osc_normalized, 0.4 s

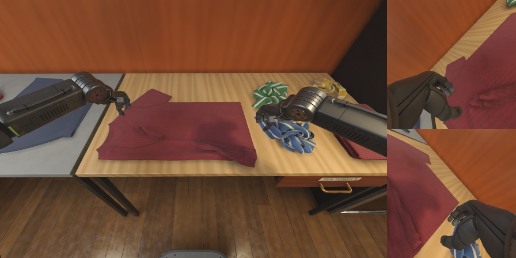R 547 -259 931, 0 0 -100, 98 20 0, 31, tips 13 18 104, 18 61 105, 3 61 105, -11 62 102, -24 64 92. L 625 279 932, 0 -1 -100, -100 10 0, 31, tips 12 -18 105, 18 -61 105, 3 -61 105, -10 -62 102, -24 -63 92. Base. Head 0 49. Camera 132 0 1381, 66 0 -75, 0 -100 0

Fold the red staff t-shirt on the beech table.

[-0.116, 0.067, -0.229, 0.000, -0.013, -0.086, 0.42, 0.000, 0.044, -0.006, 0.000, -0.016, 0.000, 0.000, -0.009, 0.000, 0.000, -0.014, 0.000, -0.001, -0.009, 0.000, 0.000, 0.000, 0.000, 0.000, 0.000, 0.000, 0.23, 0.000, 0.000, 0.000, 0.000, 0.000, 0.000, 0.000, 0.000, 0.000, 0.000, 0.000, 0.000, 0.000, 0.000, 0.000, 0.000, 0.000, 0.000, 0.000, 0.000]
